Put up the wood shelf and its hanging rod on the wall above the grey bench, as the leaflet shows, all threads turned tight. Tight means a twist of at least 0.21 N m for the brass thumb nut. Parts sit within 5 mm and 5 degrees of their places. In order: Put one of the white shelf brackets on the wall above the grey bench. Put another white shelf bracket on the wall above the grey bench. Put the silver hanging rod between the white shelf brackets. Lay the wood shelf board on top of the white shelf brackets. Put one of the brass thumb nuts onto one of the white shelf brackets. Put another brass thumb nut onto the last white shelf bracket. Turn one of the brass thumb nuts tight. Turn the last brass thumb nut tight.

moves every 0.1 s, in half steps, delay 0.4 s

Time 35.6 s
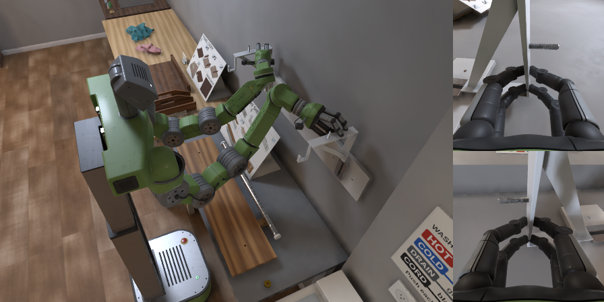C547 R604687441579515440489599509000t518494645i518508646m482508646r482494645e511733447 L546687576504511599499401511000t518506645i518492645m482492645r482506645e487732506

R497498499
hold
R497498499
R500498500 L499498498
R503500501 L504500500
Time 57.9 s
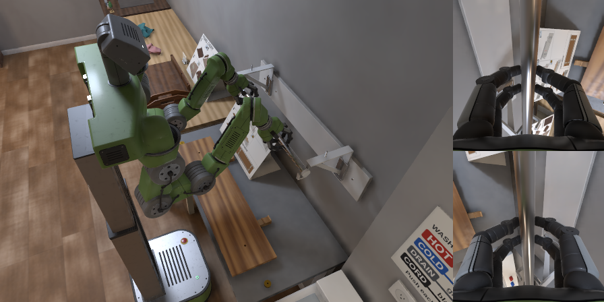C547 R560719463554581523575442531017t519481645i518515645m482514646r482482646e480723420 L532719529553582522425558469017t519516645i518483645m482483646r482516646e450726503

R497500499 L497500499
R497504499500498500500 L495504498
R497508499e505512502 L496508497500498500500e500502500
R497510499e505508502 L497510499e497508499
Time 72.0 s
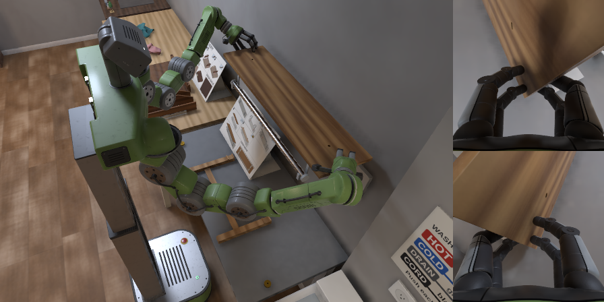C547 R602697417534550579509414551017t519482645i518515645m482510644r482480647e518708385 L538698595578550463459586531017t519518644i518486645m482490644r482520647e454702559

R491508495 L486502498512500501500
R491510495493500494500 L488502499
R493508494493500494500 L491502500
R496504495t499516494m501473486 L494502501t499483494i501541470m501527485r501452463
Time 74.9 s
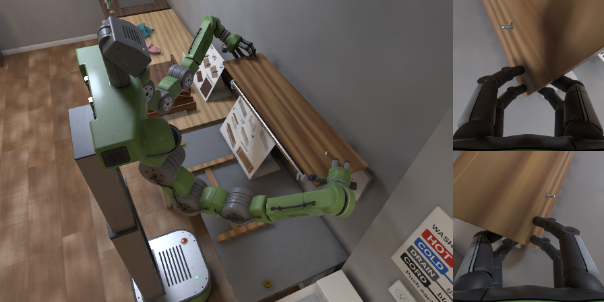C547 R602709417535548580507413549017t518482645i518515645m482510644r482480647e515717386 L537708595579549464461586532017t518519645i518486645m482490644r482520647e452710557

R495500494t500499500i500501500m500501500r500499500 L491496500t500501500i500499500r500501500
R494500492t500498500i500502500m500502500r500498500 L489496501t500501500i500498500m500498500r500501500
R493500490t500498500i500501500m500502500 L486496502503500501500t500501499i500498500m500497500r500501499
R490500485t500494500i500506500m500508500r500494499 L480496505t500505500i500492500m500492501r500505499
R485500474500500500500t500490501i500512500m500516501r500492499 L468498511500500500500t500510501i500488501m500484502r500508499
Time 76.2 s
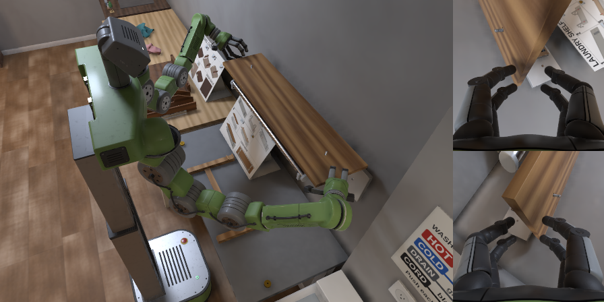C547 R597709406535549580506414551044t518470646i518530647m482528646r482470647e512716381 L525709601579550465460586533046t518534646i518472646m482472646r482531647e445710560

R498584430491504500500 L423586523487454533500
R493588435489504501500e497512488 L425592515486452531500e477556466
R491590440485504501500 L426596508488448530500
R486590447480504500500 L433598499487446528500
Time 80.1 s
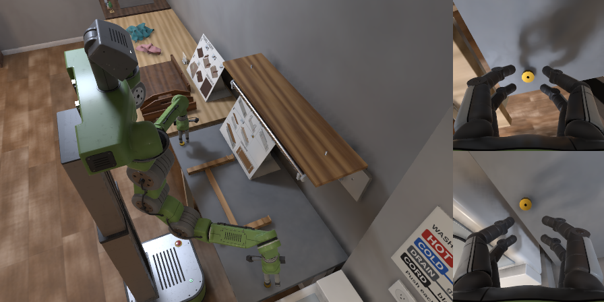C547 R551812369519598494510504599044t518470647i518530646m482530646r482470647e466758395 L444821569500600500511500401044t518530646i518471646m482470646r482530647e412755500

hold
hold
hold
hold
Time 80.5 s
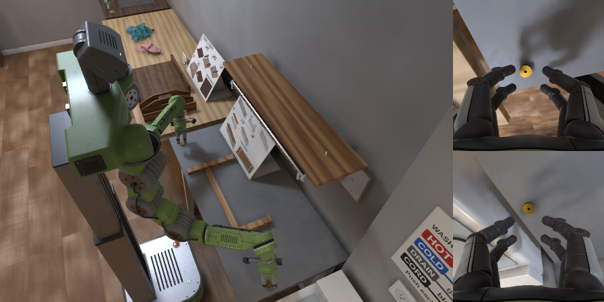C547 R550813368519598495510503599044t518470647i518530646m482530646r482470647e465758393 L443821568500600500511500401044t518530646i518471646m482470646r482530647e410755499

R503500501
hold
R503502501501500502500 L503502501
R497506499503500505500 L496500502
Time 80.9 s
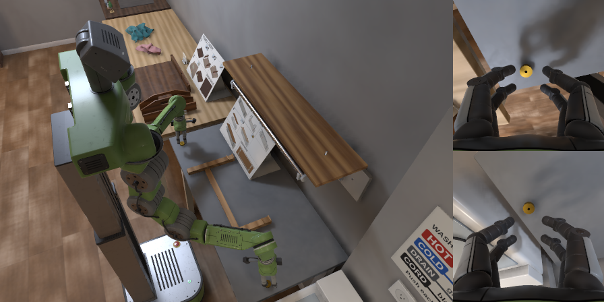C547 R549812368520598495510504599044t518470647i518530646m482530646r482470647e464758393 L442821568500600500511500401044t518530646i518471646m482470646r482530647e410755499

R495510498502500510500 L491500500
R494518496504500518500 L488502499
R496526495506500522500 L489504501
R498532496507500519500 L493504503
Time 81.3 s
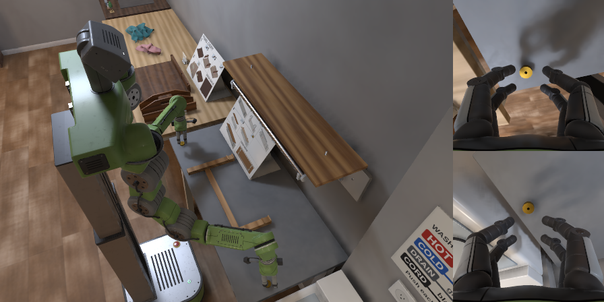C547 R550813368518598495510503599044t518470647i518530646m482530646r482470647e465758393 L443822568499600500511500401044t518530646i518471646m482470646r482530647e410755499

R499534498505500515500 L493502503
R499524498 L492502502
R497512499
R496504500500500500500 L496500500
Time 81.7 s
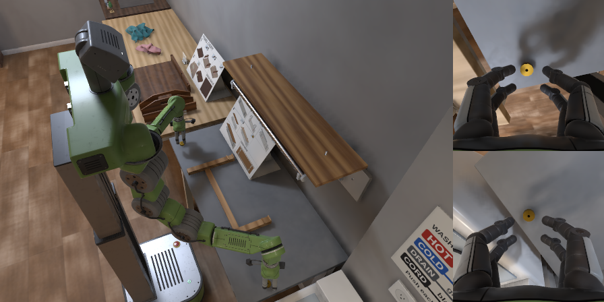C547 R549818368505600498510501599044t518470647i518530646m482530646r482470647e471756391 L441822569500600500511500401044t518530646i518471646m482470646r482530647e410755499

hold
hold
hold
R500506500t500501500m500499500r500502500 L501506502m500501500r500499500
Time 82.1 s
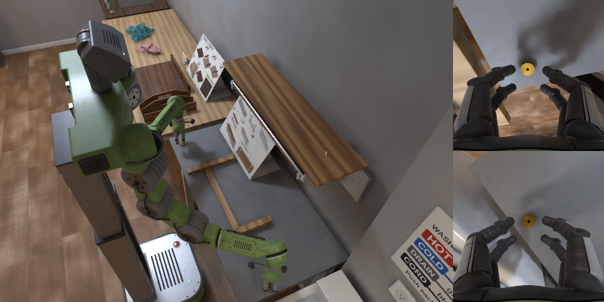C547 R549823368500600500510500599044t518470647i518530646m482530646r482470647e475755390 L441823569499600500511500401044t518530646i518471646m482470646r482530647e410755499

R500514500t500505500i500496500m500495500r500505500 L501514502t500496500i500504500m500504500r500495500
R500524500r500505500 L501524502
R500530500t500505500i500496500m500495500r500505500 L501534502t500496500i500504500m500504500r500495500
R499532503t500505500i500496500m500495500r500505500 L501534502t500496500i500504500m500504500r500495500
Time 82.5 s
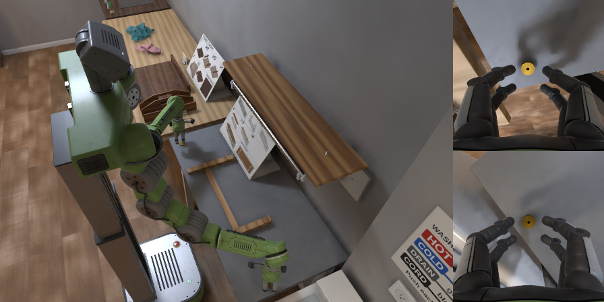C547 R549823368500600500510500599044t518470647i518530646m482530646r482470647e475755390 L440823569500600500511500401044t518530646i518471646m482470646r482530647e410755499

R498528501t500505500i500496500m500495500r500505500 L501530502t500496500i500504500m500504500r500495500
R498522501t500505500i500496500m500495500r500505500 L500522500t500496500i500504500m500504500r500495500
R499514498t500505500i500496500m500495500r500505500 L499514498t500496500i500504500m500504500r500495500
Rt500505500i500496500m500495500r500505500 Lt500496500i500504500m500504500r500495500
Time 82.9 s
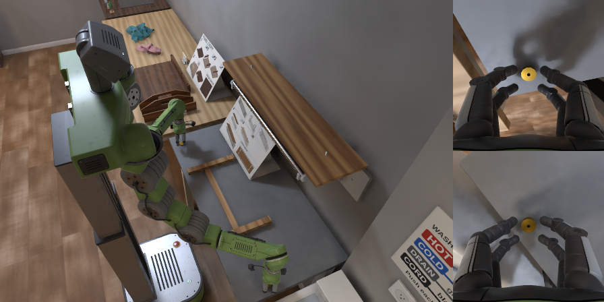C547 R550829368500600500510500599034t518476647i518526646m482524646r482476647e476756390 L441829570499600499511499401035t518525646i518475646m482474646r482525647e410757500

R497500499t500505500i500496500m500495500r500505500 Lt500496500i500504500m500504500r500495500
Rt500505500i500496500m500495500r500505500 Lt500496500i500504500m500504500r500495500
Rt500505500i500496500m500495500r500505500 Lt500496500i500504500m500504500r500495500
Rt500505500i500496500m500495500r500505500 L498500501t500496500i500504500m500504500r500495500
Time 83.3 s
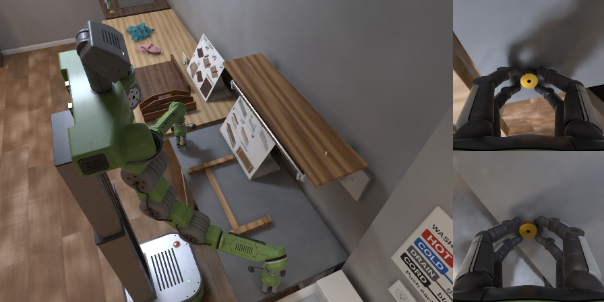C547 R550833368500600500510500599023t518482646i518521646m482518646r482482647e477756389 L441833570499600500511500401025t518520646i518479646m482479646r482519647e411758501

Rt500505500i500496500m500495500r500505500 Lt500496500i500504500m500504500r500495500
R498500501t500499500i500496500m500495500r500505500 Lt500496500i500504500m500504500r500495500
Rt500499500i500499501m500494500r500506500 Lt500496500i500504500m500504500r500495500
Ri500501500m500494500r500505500 Lt500496500i500504500m500504500r500495499
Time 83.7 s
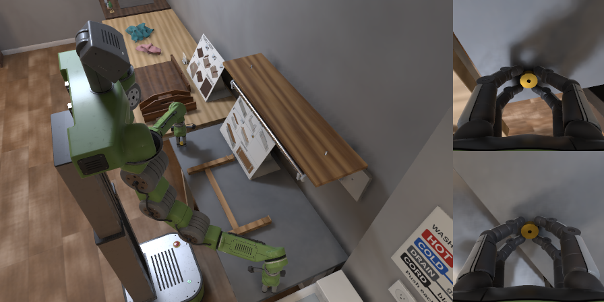C547 R550833368500600500510500599012t518488647i518516646m482513647r482487647e477756389 L441833570500600500511500401015t518515646i518484646m482484646r482513647e411758501

R497500499t500505498i500496498m500496498r500504498 Lt500499500i500501500m500501500r500498499
R497494499t500511496i500488495m500490494r500510494 L499492498t500495497i500508496m500508496r500491495
R497482499t500515494i500481492m500483491r500517490 L499482498t500490495i500515493m500515493r500484492
R500460500498500496500t500511495i500484493m500484492r500515492 L498462501504500498500t500487494i500519491m500519491r500481491
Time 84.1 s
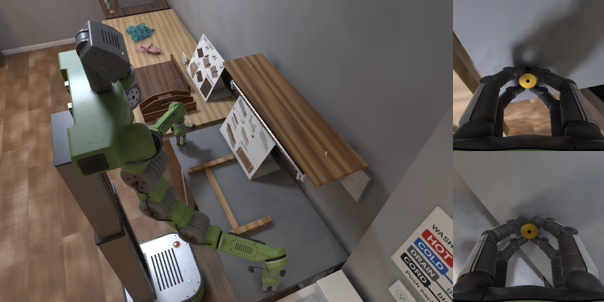C547 R550833368500600500510500599010t518488647i518514647m482510647r482492647e477756390 L441833570500600500511500401008t518511647i518487646m482487646r482509647e411758501

R497444499498500490500t500508496i500487495m500488494r500511494 L498444501509500496500r500483492
R496432500496500482500t499506497m500487494r500512494 L497432499516500492500t500491496
R493428499493500477500t499507496i500488495m500485493r500514493 L496428497522500490500t500491496i500515493r500483491
R496442500494500478500t499509496i500486494m500484492r500516492 L496442497520500491500
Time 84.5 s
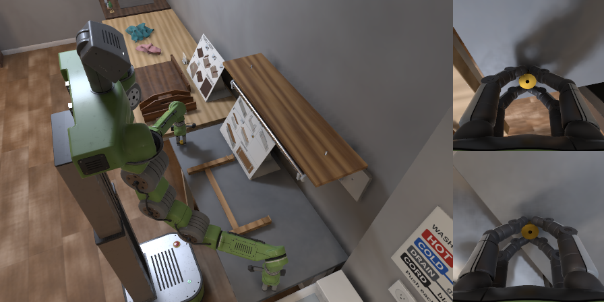C547 R550830368500600500510500600000t519494645i518510645m482507646r482495645e476756390 L441830570499600500511500401000t518507645i518492645m482492645r482504645e410757500

R498462501495500485500t499509495i500486493m500483491r500517491 L497464499514500493500m500516493
R500480500 L500484500
hold
R500500500
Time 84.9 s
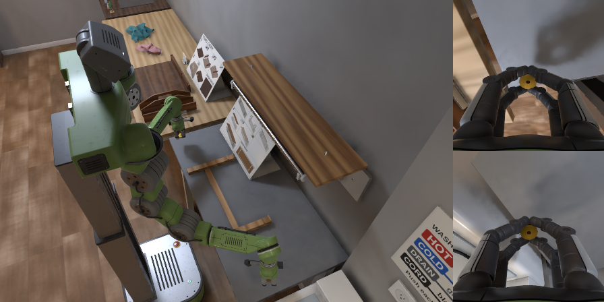C547 R549816368514599496510503599000t519495645i518509645m482506646r482495645e468757392 L441816570506599513512512401000t519504644i518494644m482492645r482504645e407755492

L498498501
hold
hold
hold
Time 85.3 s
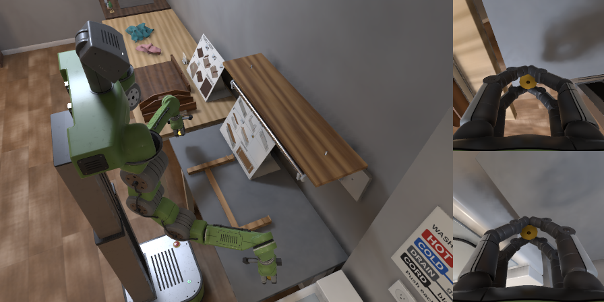C547 R550813368519598494510504599000t519495645i518508644m482506645r482495645e464757393 L442813570508598518512517402000t519504644i518494644m482493645r482504645e405755489

R496498500 L496500500
hold
R497500499
hold
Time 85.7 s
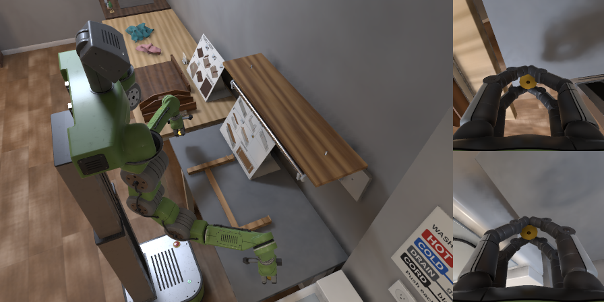C547 R550813368519598494510504599000t519495645i518508644m482506645r482495645e464757393 L441813570508598517512516402000t519504644i518494644m482493645r482504645e405755489

hold
R501488502499496498500 L503490501
R504476505496490495500 L509478505499500498500
R508460507491484495500 L519464511498500496500
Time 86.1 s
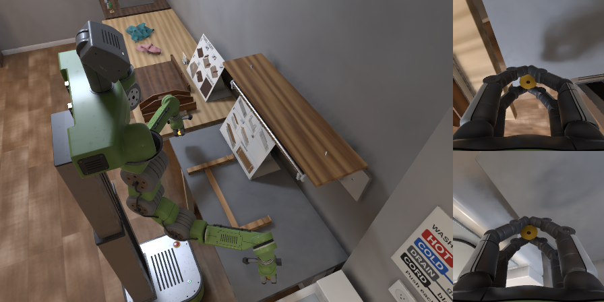C547 R549813368519598494510504599000t519495645i518508644m482506645r482495645e464758393 L441813570508598517512516402000t519504644i518494644m482493645r482504645e405755489

R511446510487478495500 L525452515496498495500
R516430515483472493500 L534434519495498494500
R519414517480466492500 L538420524495500494500
R522400518478458491500 L543406530495502494500
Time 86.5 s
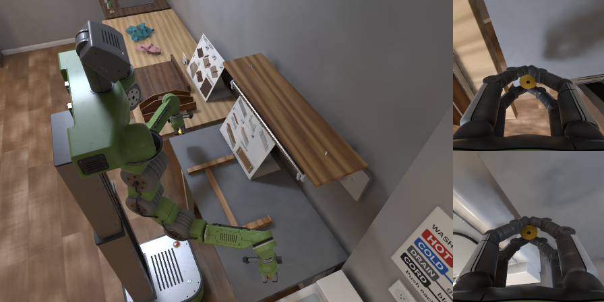C547 R550810368521598493505506600000t519495645i518508644m482506645r482495645e463757394 L443810570508598517512516402000t519504644i518494644m482493645r482504645e406754489

R525390519475454490500 L546396531495504494500
R525388519475452490500 L547392533494506492500e534456568
R523388520476452491500e528488502 L545392534496508491500
R520386519476452491500e532484502 L541390536498510492500e520474537
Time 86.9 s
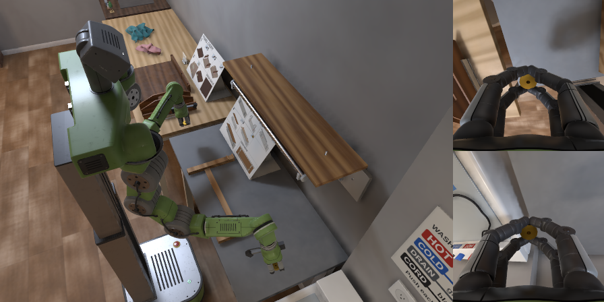C547 R554794371529595486484520597000t519495645i518508644m482506645r482495645e464756395 L451795575512598514513512402000t519504644i518494644m482493645r482504645e409750497

R519386517476452491500 L540390537498512492500
R518386516478452491500 L539388539498516492500
R517386516479452492500 L536388538500516491500
R514384515480452490500 L533388537503518492500
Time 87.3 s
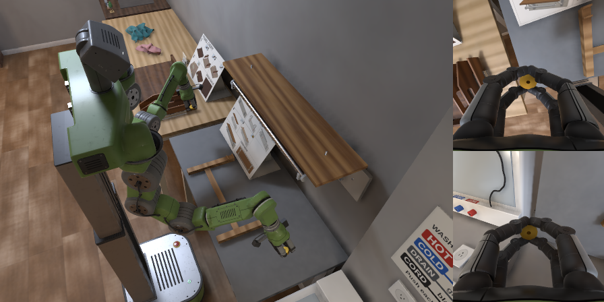C547 R560769376542589481453539579000t519495644i518508644m482506645r482495645e467753396 L461772582518598511509509401000t519504644i518494644m482493645r482504645e416741511

R511384515481452489500 L531388536505518491500
R509386514482450486500 L532386534506520490500
R510384515482448486500 L533386533508520489500
R510386522482448486500 L541388525511520490500
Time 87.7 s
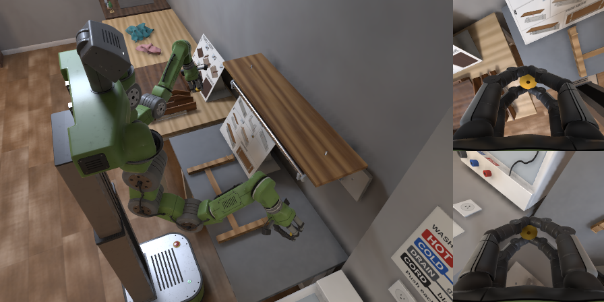C547 R565744380554583484432554550000t519495644i518508644m482506645r482495645e474747396 L470748591525596508498508400000t519504644i518494644m482493645r482504645e423726524

R513390532481448487500 L549390514512520492500
R518400547475450490500 L561396498513520494500
R521410563473450495500 L572404484514516493500
R524424579471452500500 L581418466514512493500
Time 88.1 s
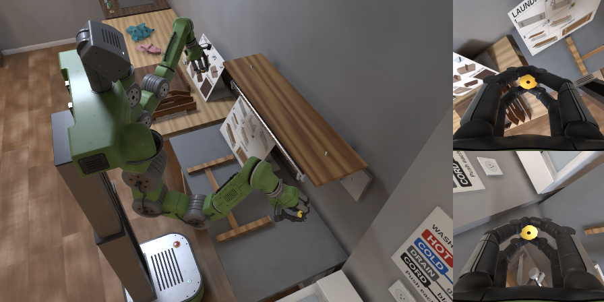C547 R568719384566575495426565514000t519495644i518508644m482506645r482495645e482737394 L478724599532594508484513402000t519504644i518494644m482493645r482504645e428708534

R528438591471454505500 L585430451515510495500
R529454599472456511500 L588446438514506498500
R529468603474460515500 L588460429513504498500
R527480598476466516500 L580472426511502499500
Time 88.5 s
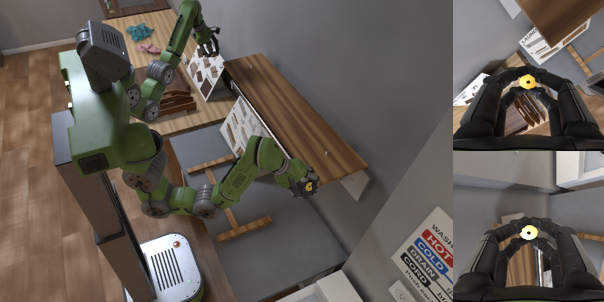C547 R572699396569572507431568474000t519495644i518508644m482506645r482495645e491723394 L492703598538592512472523407000t519504644i518494644m482495644r482503645e435693539

R521490587481472516500 L571482431511500499500
R516496572487478515500 L557490442508500498500
R511500557490484511500 L543494451504500500500
R506500541493490508500 L528494465504500500500
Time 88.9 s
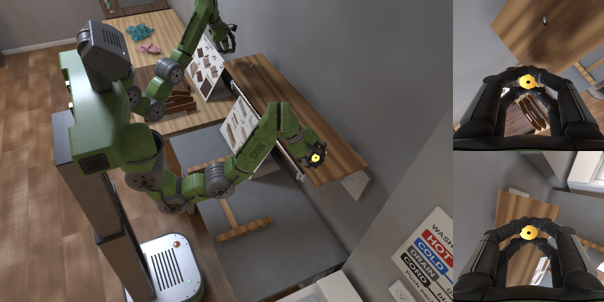C547 R578691416560579512438555443000t519495644i518508644m482506645r482495645e500706404 L510693586539590518468531410000t519504644i518494644m482495644r482503645e445687533

R503500525496494506500 L517496476
R499500512499496503500 L507498488
Re492486502
Re491488500
